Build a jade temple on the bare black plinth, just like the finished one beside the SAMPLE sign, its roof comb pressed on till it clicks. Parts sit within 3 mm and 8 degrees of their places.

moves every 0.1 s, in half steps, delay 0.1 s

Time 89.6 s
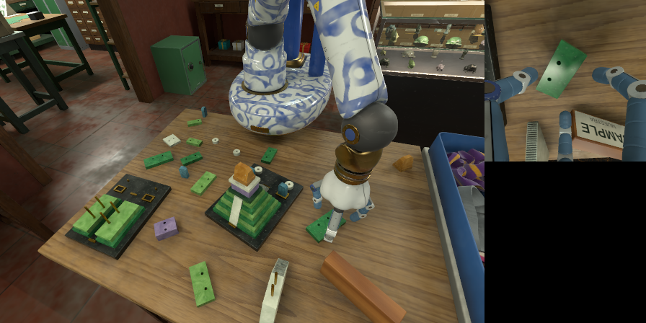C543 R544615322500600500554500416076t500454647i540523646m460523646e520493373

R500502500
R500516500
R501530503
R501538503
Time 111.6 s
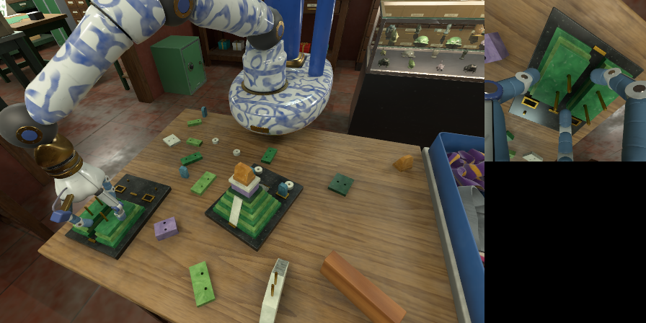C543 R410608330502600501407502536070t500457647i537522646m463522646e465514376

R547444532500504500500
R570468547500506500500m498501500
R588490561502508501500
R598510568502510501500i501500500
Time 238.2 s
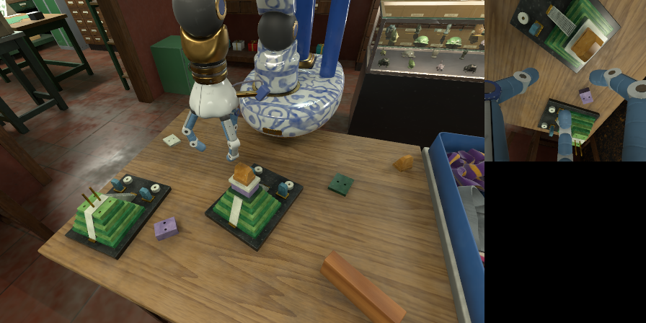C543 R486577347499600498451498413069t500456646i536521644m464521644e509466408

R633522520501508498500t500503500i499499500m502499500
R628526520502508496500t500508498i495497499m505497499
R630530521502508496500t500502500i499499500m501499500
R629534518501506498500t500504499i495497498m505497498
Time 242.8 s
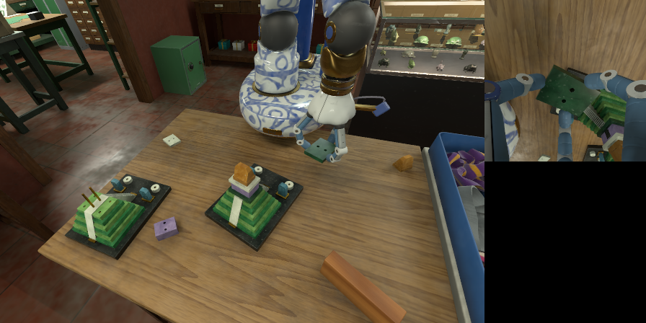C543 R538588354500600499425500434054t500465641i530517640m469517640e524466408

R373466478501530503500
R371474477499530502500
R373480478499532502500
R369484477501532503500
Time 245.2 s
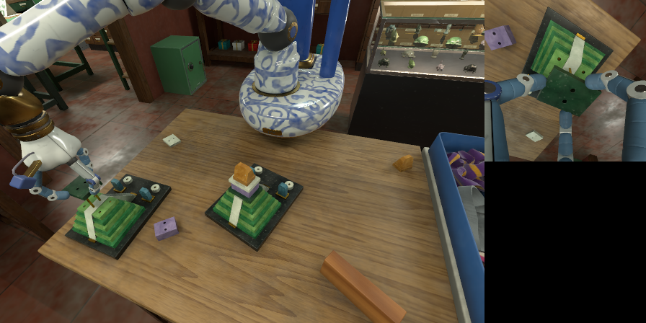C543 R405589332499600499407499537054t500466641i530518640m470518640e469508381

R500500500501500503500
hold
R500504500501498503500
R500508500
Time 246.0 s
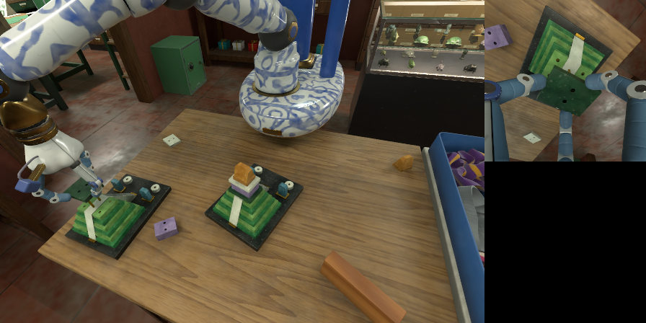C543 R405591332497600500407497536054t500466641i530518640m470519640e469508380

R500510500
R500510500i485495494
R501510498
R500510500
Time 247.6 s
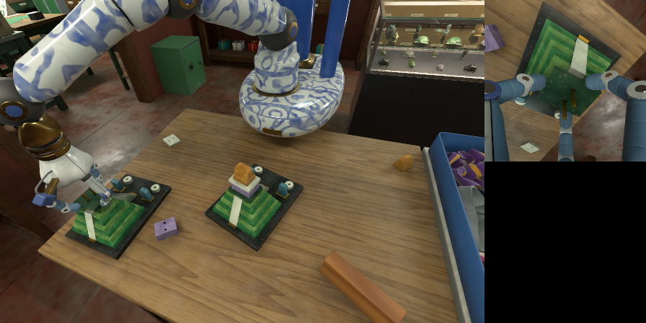C543 R405601332497600500407497536054t500466640i530518640m470519640e468512379

R500510500
R500510500
R500510500
R500508500
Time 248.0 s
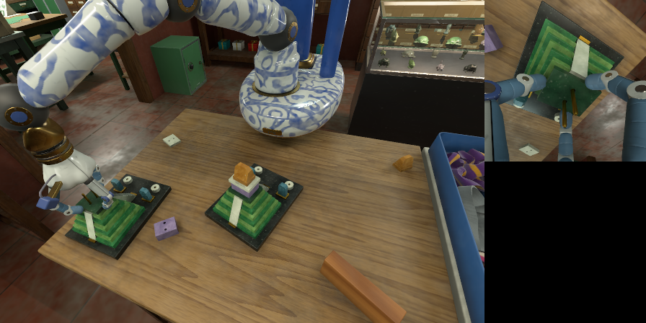C543 R405603332497600500407497536054t500466640i530518640m470519640e468513378

R500504500i484496495
Rt500504499
hold
Ri485496495
R500500500
Rm516496495
hold
Ri484496494
R500500500
hold
Ri485496495
hold
Ri486495495m514495495
Rt500502499i493498498m507498498
Rt500499500i500500501m500500501
Rt500499502i501501502m499501502
Ri501501503m499501503
Rt500498503i501501503m499501503
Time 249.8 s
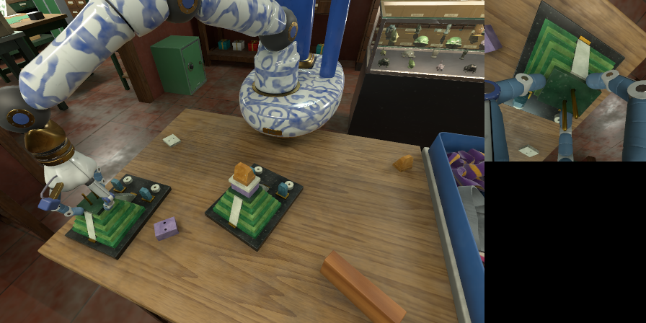C543 R406604332497600500407497536057t500465641i532519641m468519641e468513378

Rt500498503i501501503m498501504
Rt500498502m498502503
Ri499500500m498502503
R500494500m497503503
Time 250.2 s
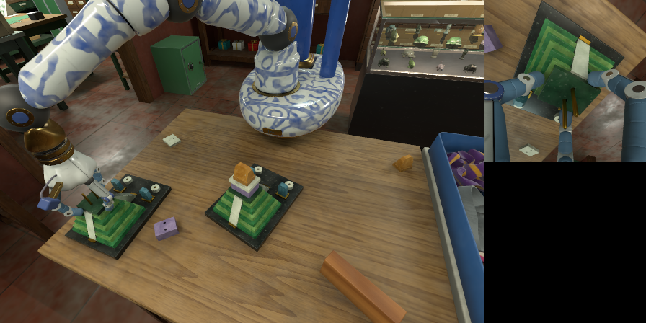C543 R406603332497600500407497536060t500463645i533520645m468519644e468513378

R500478500t500497500i503501500m494503502
R505454498498496499500t500500494i500499494
R514436498498492499500t500501495
R538444494501480498500t500503495i498498495
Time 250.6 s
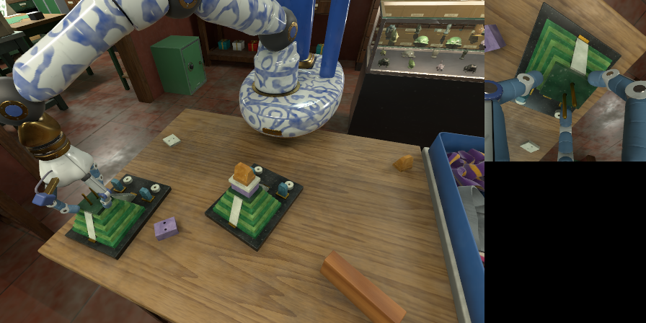C543 R406598332497600500406497535065t500461643i534520643m464522646e469510379

R562468490501464498500t500501500i499499500m504497498
R585500486501452498500t500504500i494496500m510494496
R596528484501446498500t500500498i499500498m504498494
R599552484502444496500m501499495
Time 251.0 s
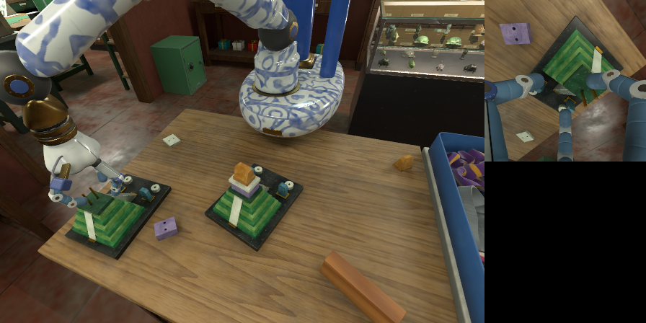C543 R418592330498600499401498512058t500464640i531518640m467519644e476500380

R596568484502446496500t500499499i502501500m497502500
R582574486501454498500t500503500i495497498m504498499
R563574488501464498500t500499500i501500500m501500497
R544566492499476497500t500501500i497498498m503498498
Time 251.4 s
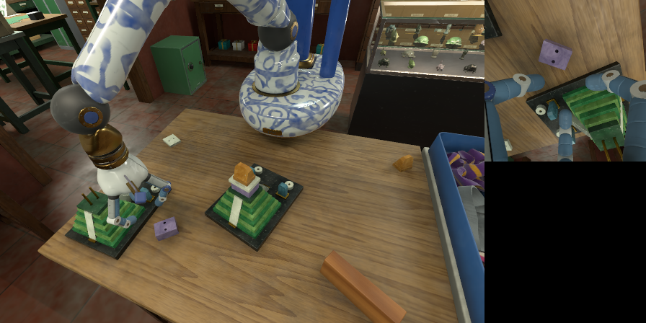C543 R437605326499600500403499474055t500465638i530517638m468519641e482497378

R524552496499486497500t500498500i503502501m498501498
R509530500
R502512501500498500500
hold
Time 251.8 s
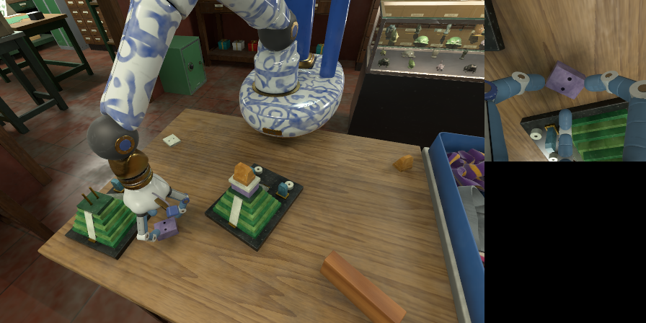C543 R444616325500600500407500462055t500464638i530517637m470518638e481501375

Ri501500500
hold
R500500500
R500504500
R499518502
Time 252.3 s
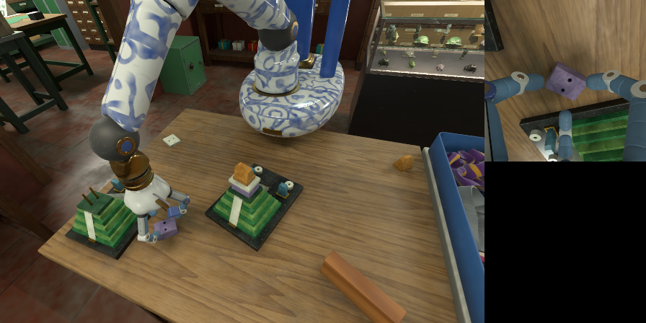C543 R444616325500600500407500462057t500464638i531518638m469518638e481501375

R499530502
R499536502
R499536502
R499530502
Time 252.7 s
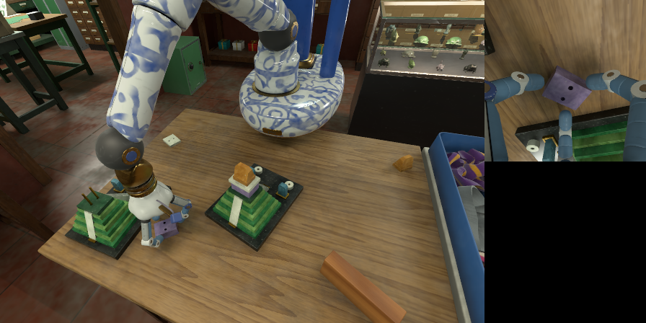C543 R443622325500600500407500462057t500464638i531518638m469518638e480505374

R500518500t500503497i497499496m503498496
R502508501t500505495i496498495m504497495
Ri496498496m504497496
R500500500i496498498m504498498
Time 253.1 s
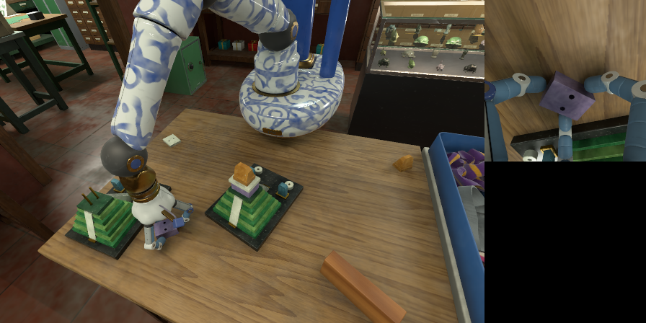C543 R443626326500600500407500462049t500467634i528516634m472516634e479507372

Rt500501499i496498499m504498499
Rt500501500i496497500m505497500
Rt500503500i500499500m500500499
Rt500499501i499499499m501500499
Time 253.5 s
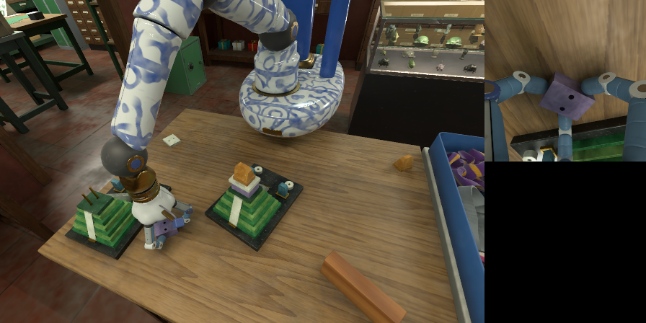C543 R443626325500600500407500462044t500469633i526514633m475514633e479507372

Rt500501499i495498497m505498497
Rt500504498i491496495m509495496
R500494500502502501500t500507498i489494495m511494495
R500476500t500506498
R496454500500502500500
R485424504500508500500i489496495
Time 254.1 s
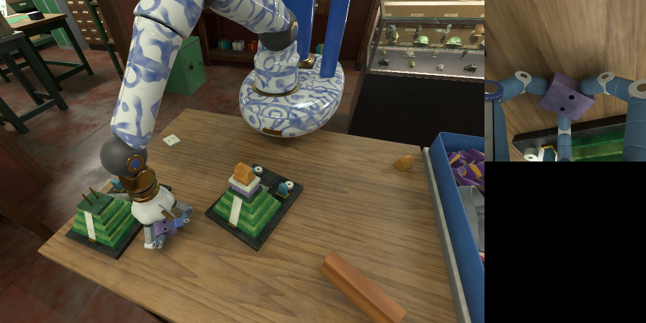C543 R443624325500600500407500463042t500470633i525513633m475513632e480506372

R471400506500516500500m511497495
R450390507500528500500
R429392510500540500500
R406402515500552500500
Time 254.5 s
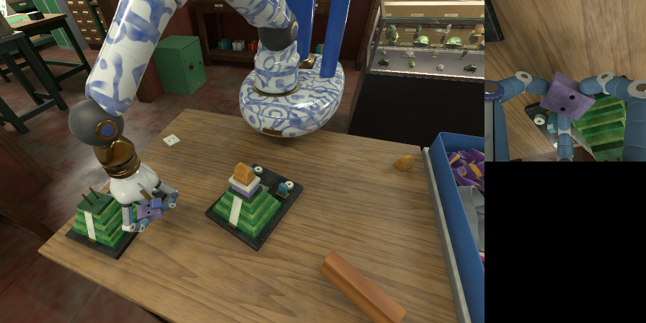C543 R438606326500600500404500474041t500471633i525513633m475513632e482498378

R396420517500558500500
R391444518500562500500
R396468518500558500500
R422494514500544500500
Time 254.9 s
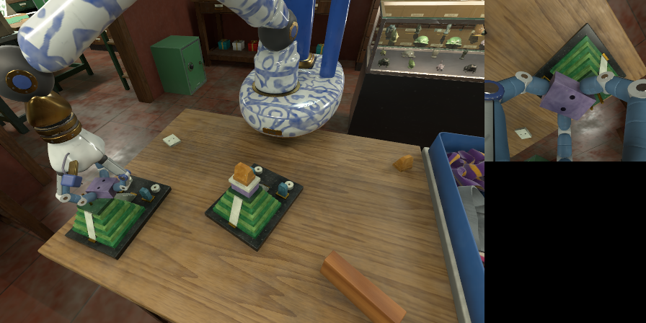C543 R417588330500600500401500514041t500471633i525513633m475513632e475500381

R452512508499526502500
R479512503499512502500
Rt500503499i488497494m511497495
hold
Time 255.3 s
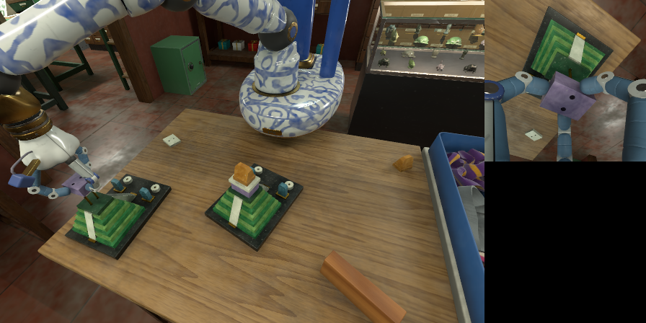C543 R405589332500600500407500536041t500471633i525513633m475513632e468509380

hold
R500498500499500502500
R502500501500500504500
R504502502500500504500
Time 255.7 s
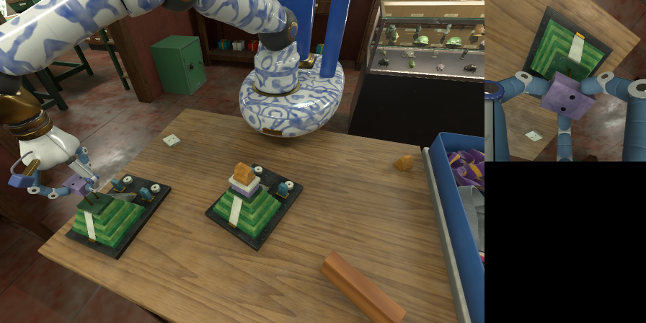C543 R405589332500600499407500537041t500471633i525513633m475513632e468509380

R502504501m512498495
R500508500
R500510500i488498494
R502510501
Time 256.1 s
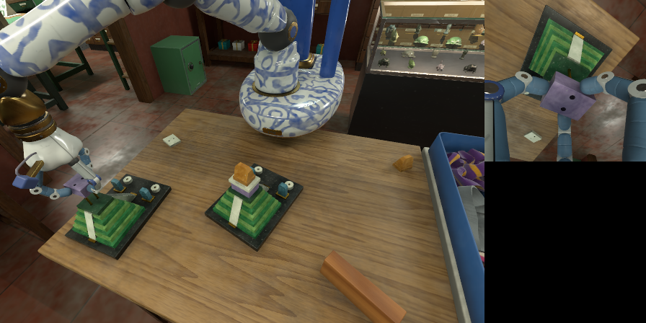C543 R405590332498600499407498537041t500471633i525513633m475513632e469508380

R500510500
R500510500
R500510500
R500508500
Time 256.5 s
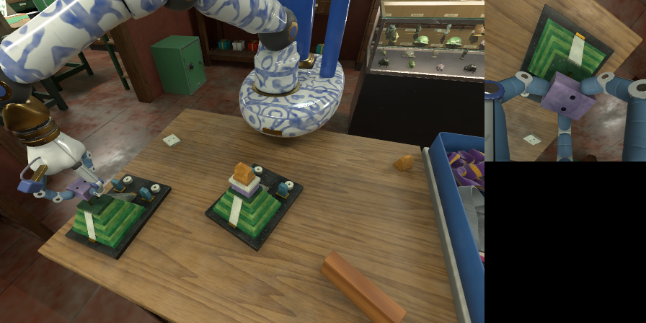C543 R405593332498600499407498537041t500471633i525513633m475513633e469508380

R500510500
R500510500
R502510501m512498494
R502510501t500502499
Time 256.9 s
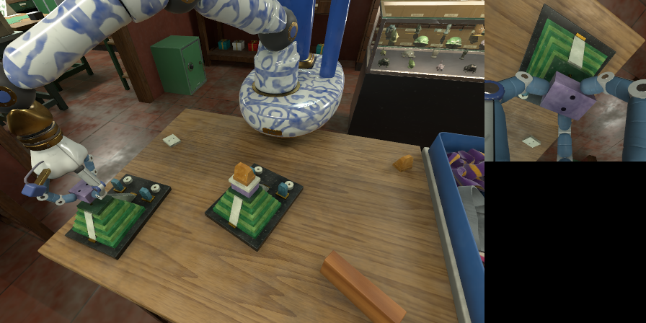C543 R405595332498600499407498537041t500471633i525513633m475513633e469509380

R500510500
R500508500
R500508500
R500510500
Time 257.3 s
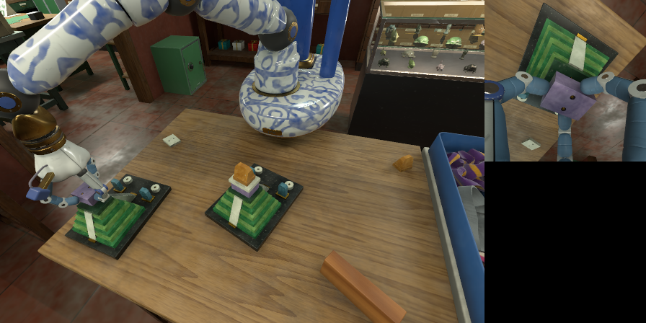C543 R405597332498600499407498537041t500471633i525513633m475513632e469510379

R500510500t500502500
R499510502
R501510503
R500510500
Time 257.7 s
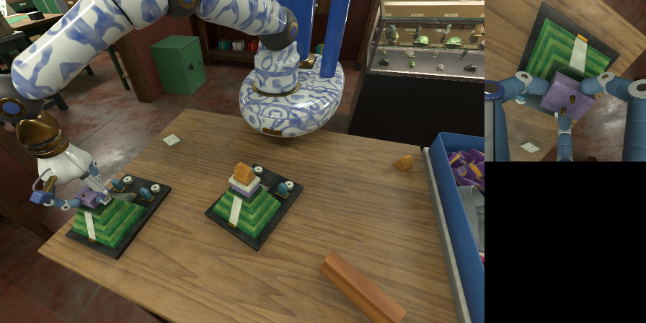C543 R405600332498600499407498537042t500471633i525513633m475513632e468511379

R500508500
R500508500i487498494
hold
R500500500
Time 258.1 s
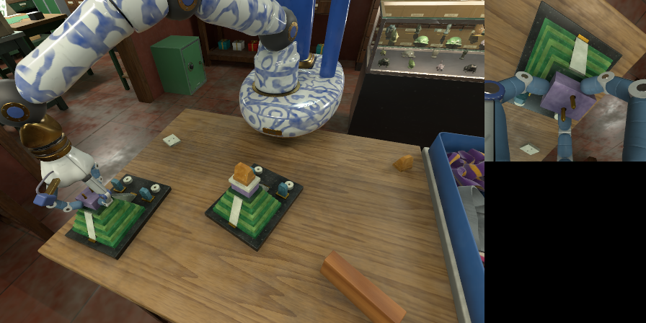C543 R405601332497600499407498537042t500471633i526513633m475514632e468512379

hold
Rt500501499
hold
Rm512498495
hold
Ri489497495m511497496
Rt500501500i494499498m506499498
Rt500499500i499500500m501500500
Ri501501500m499501500
Rt500498500i502501500m498501500
Rt500497500i502501500m498501500
Rt500497501i503502501m497502502
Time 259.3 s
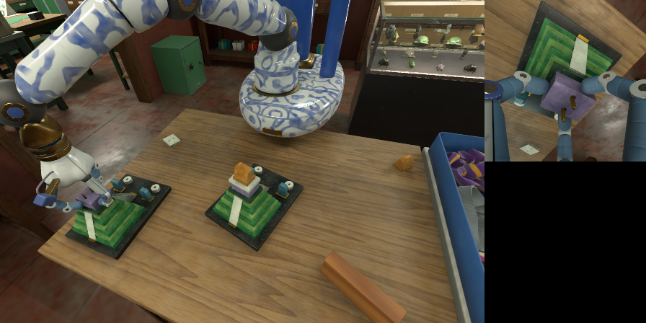C543 R405601332498600499407498537044t500469633i527514633m474514632e468512379

Rt500497503i504503504m496503504
Rt500498502i503503503
Ri501502502
hold
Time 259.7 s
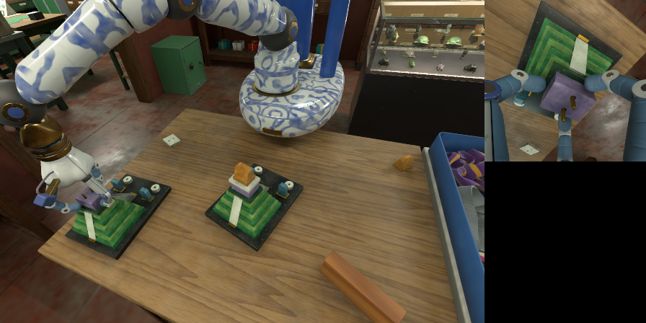C543 R405601332498600499407498537054t500466635i531517636m470517636e468512379

R501484503
R502462505500502500500t500500501
R507442523500504500500t500497504i502501503m498502503
R512434553500508500500
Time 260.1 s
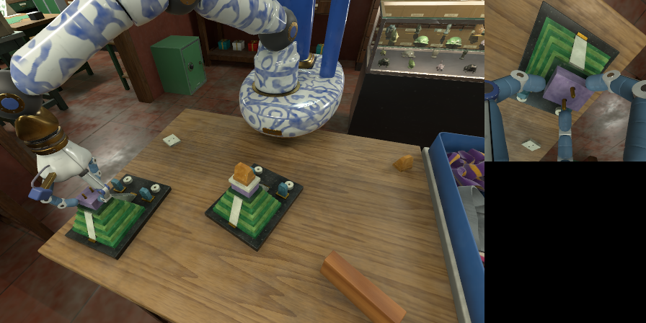C543 R405596333497600499407498537054t500465636i531518636m470517636e469510379

R521442586500514500500
R526466611501518498500
R528492625501518498500
R529510632501520498500
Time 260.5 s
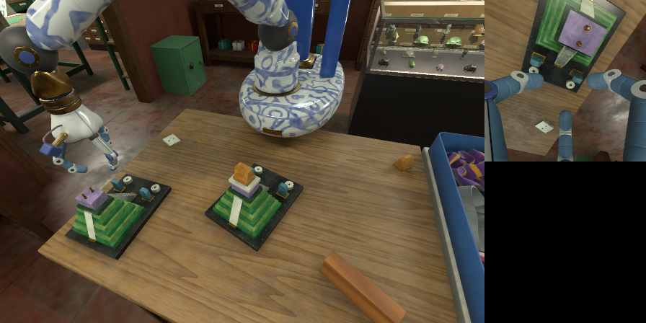C543 R410587352497600499412498547059t500463639i533519639m468519639e475493388

R530522630501520498500
R530532626502520496500
R529538623502520496500
R527544622503518499500
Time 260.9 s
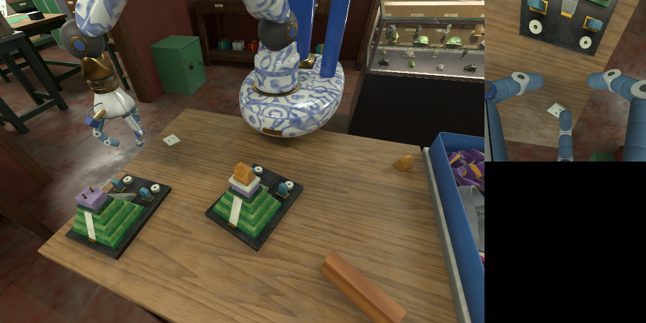C543 R416592379498600499419499559059t500463639i533519639m468519639e479482399

R528552620503518499500
R527558618501518498500
R526560608501516498500
R523564595501516498500
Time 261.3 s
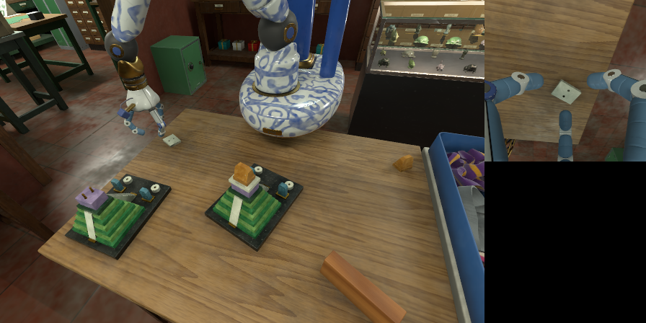C543 R422604404499600499427500569059t500463639i533519639m468519639e476480407

R516562572501512498500
R510552543
R506532519502502501500
R504512506
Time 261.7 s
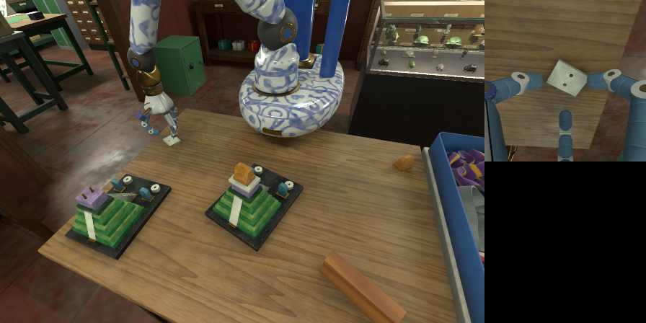C543 R425616417500600499432500573059t500463639i533519639m468519639e468484413

hold
hold
R498502499
R497516501501500498500
R494530504
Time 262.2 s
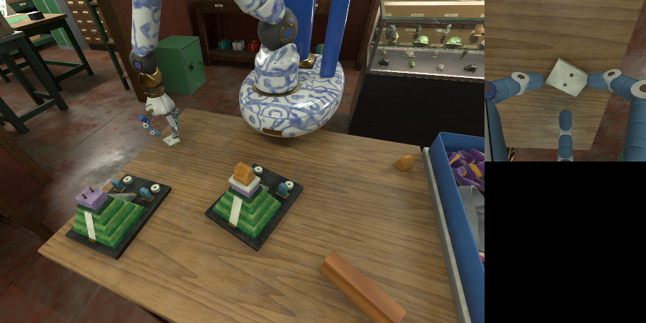C543 R425617417499600500432499574059t500463639i533519639m468519639e467484413

R495536502
R497536501498500499500
R502528501
R500520500
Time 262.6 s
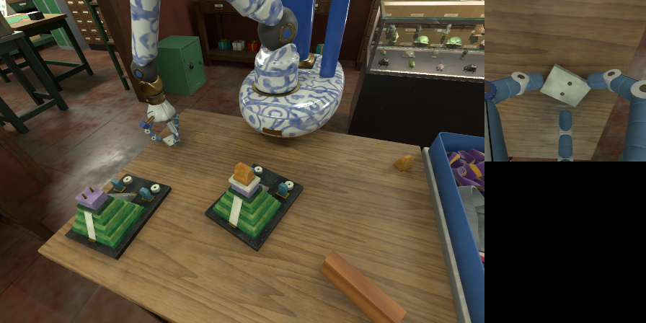C543 R424624418500600500432500574059t500463639i533519639m468519639e462489413

hold
R500502500t500502498i497499497m502498497
R502504501t500503498i497498499m503498499
R500506500t500506497i493496498m507496498
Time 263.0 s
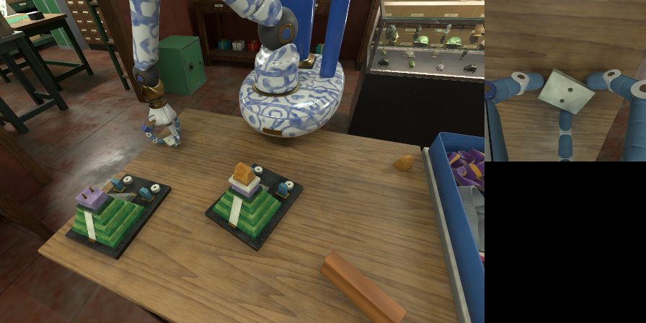C543 R424626418500600500432500574058t500463639i532518638m468519638e460491414

R500504500t500509497i490494497m510494497
Rt500509496i488493495m512493495
R500500500i490494496
R500498500i490495496
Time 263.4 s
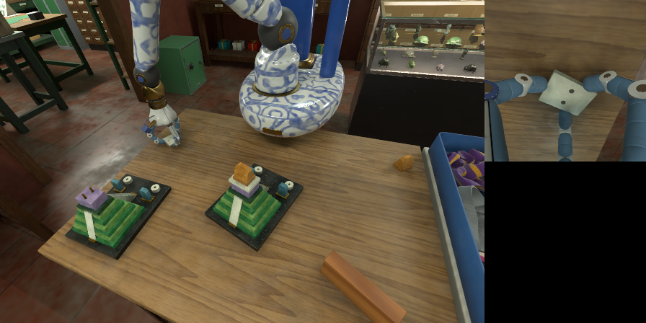C543 R424627418500600500432500574048t500468636i528516636m472516637e460492414

R500494500
R500490500t500506498
R501476498
R497460492
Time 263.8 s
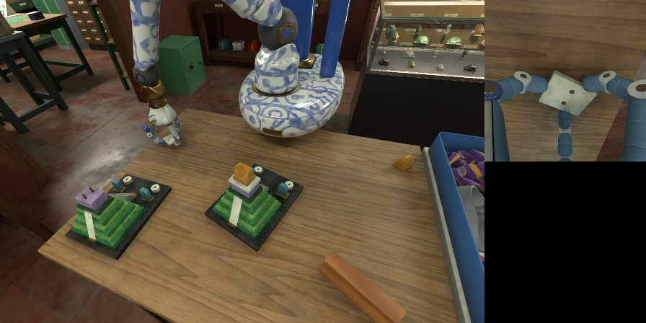C543 R424626418500600500433500574047t500469635i528515636m472515636e460491414

R492438470500496500500
R487426445500492500500
R481424415500486500500
R477432400500484500500
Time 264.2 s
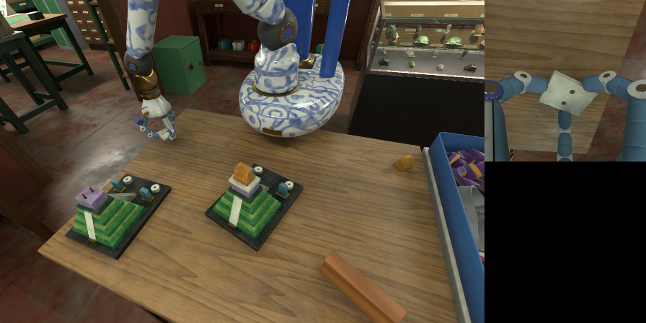C543 R423614412500600499430500572047t500469636i528515636m472515636e468484410

R474438389500482500500
R474446383500482500500i489496496m511496496
R473452380500482500500
R472458380500482500500
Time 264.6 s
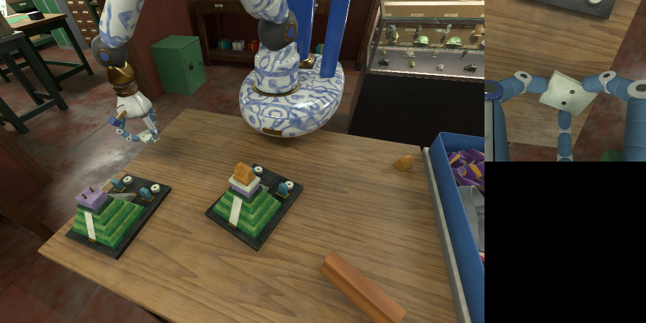C543 R418601389500600500422500563047t500469636i527515636m472515636e476483402

R470462379500482500500
R470466379498482499500
R472470375497480501500
R473476376497480501500
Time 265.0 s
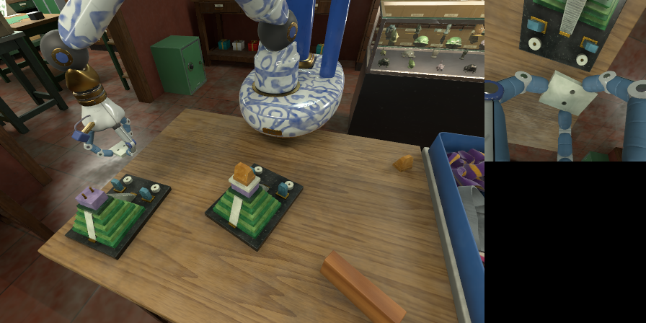C543 R412593364501600500415500552047t500469636i527515636m472515636e475489392

R473482385499482502500
R475490397499484502500
R482502422497488501500
R490510448497492501500
